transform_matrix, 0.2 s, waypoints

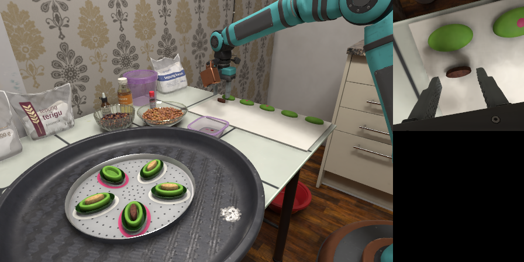R 806 -339 47, 0 0 -100, -98 18 0, 54. Camera 343 678 449, 45 -76 -46, -87 -50 -2
matrix: -0.182 -0.983 -0.002 0.806 -0.983 0.182 0.000 -0.339 0.000 0.002 -1.000 0.047; gripper: 0.054

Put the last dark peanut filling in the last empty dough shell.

matrix: -0.193 -0.981 -0.003 0.806 -0.981 0.193 0.001 -0.340 -0.001 0.003 -1.000 0.033
